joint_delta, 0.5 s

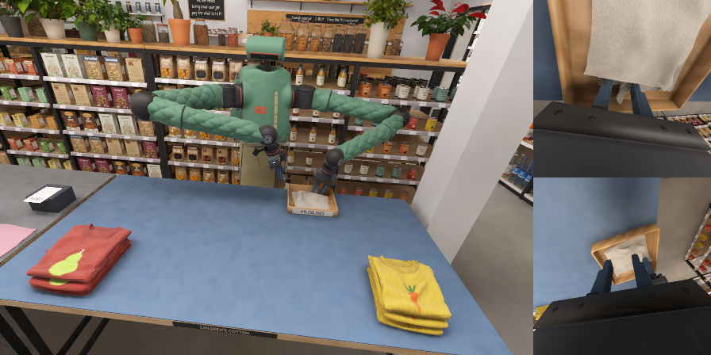R joints 97 41 -104 123 -85 58 7, 613 -9 160, -3 37 -93, -95 27 14, 34. L joints 84 59 -104 126 85 -64 51, 581 197 27, -7 -25 -97, -25 -93 26, 32. Torso joints 653. Base. Camera 1597 -281 711, -85 18 -49, 18 98 5

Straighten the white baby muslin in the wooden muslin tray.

L510506505505507483499500 B500500500
